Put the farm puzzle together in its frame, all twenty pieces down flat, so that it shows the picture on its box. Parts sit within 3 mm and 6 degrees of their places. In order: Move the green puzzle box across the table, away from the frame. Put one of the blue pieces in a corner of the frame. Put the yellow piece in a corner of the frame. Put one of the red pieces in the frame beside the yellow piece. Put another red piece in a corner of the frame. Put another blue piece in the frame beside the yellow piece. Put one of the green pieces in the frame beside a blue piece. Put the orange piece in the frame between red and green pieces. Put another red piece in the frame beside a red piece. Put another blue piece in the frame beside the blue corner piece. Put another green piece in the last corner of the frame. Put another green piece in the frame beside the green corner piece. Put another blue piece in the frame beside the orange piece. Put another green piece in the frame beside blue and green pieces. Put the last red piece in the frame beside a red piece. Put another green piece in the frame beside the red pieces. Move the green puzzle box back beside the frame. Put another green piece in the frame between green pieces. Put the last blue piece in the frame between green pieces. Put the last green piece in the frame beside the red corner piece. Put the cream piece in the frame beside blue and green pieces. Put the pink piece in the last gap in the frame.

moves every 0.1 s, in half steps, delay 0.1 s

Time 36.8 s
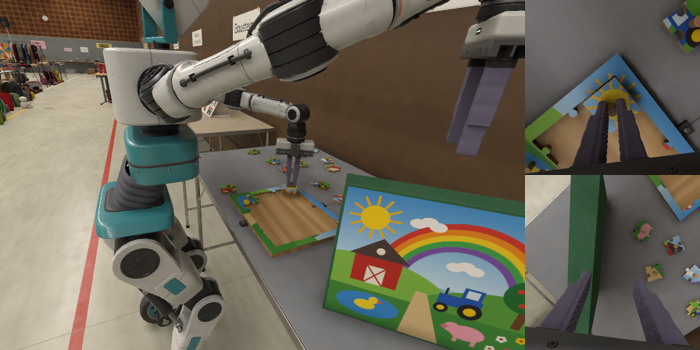C523 R578529350501600500539500592058e509494344 L529607468500600500600500491012e472534517

L500506500
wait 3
L500500500
L500502500
L500506500
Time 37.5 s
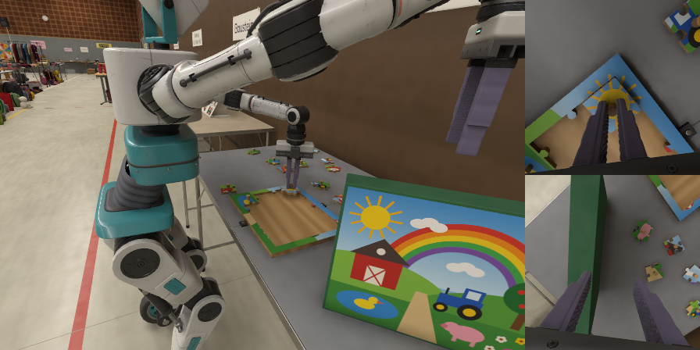C523 R578529350501600500539500592058e509494344 L529608468500600500600500492012e472535517

L500508500
L500508500
L500510500
L500510500
